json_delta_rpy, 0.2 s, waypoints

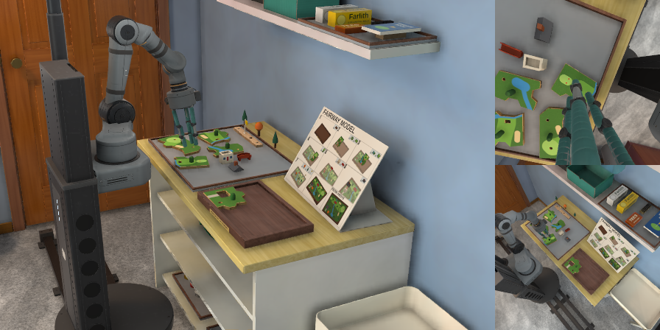R 374 109 102, 10 -19 -98, -54 -83 11, 33. Base. Camera -490 -1992 975, 43 81 -39, 89 -47 0

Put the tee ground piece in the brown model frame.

{"arm": {"position": {"x": 0.2, "y": 0.0, "z": -27.8}, "rotation": {"roll": 0.0, "pitch": -0.1, "yaw": -0.8}}, "base": {"forward": -0.1, "left": 0.2, "turn_left": 0.0}}
